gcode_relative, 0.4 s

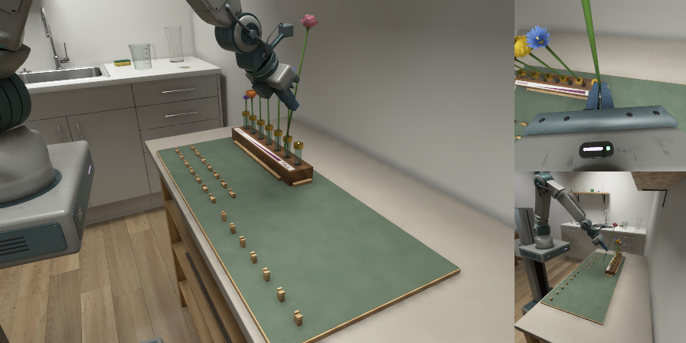R 644 53 1055, 62 25 -74, 34 -94 -2, 3. Base. Camera 312 -679 1273, 28 85 -44, 95 -32 -2

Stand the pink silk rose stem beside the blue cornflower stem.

G91 G1 X28.3 Y31.9 Z0.4 A2.4 B-10.3 C1.0 S0.1
